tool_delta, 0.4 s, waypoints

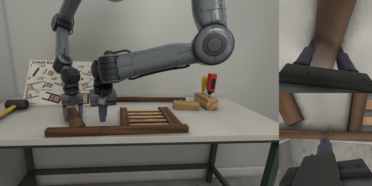R -141 269 623, -9 96 25, 94 0 33, 0. L -320 336 770, 0 100 0, 87 0 50, 60. Base. Camera 349, 1 25 97, 100 -4 0

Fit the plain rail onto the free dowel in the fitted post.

R474499515495499519505 L499507464500500485490 B500500500
